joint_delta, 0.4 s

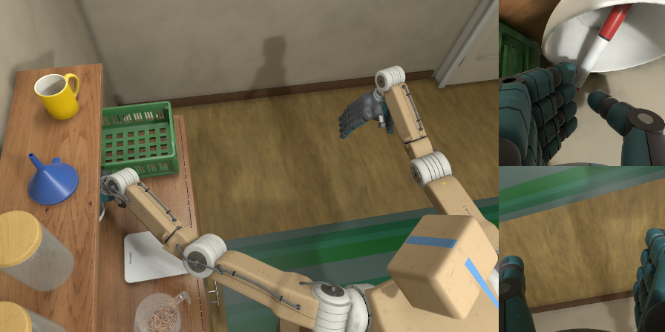R joints 86 14 40 18 -116 -62, 730 -158 888, 1 -2 -100, 26 97 -1, 156, tips 0 -96 181, 43 93 184, 14 93 184, -14 93 184, -43 93 184. L joints 55 66 31 14 -54 -57, 613 935 905, 33 74 -58, -90 44 4, 14, tips 0 22 180, 43 -18 184, 14 -18 184, -14 -18 184, -43 -18 184. Torso joints 315. Camera -83 509 2039, 52 -13 -84, -18 -98 4

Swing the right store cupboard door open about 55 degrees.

Rt500500500i500500500m500500500r500500500l500500500 L500500500500500500520t500510500i500490500m500490500r500490500l500490500
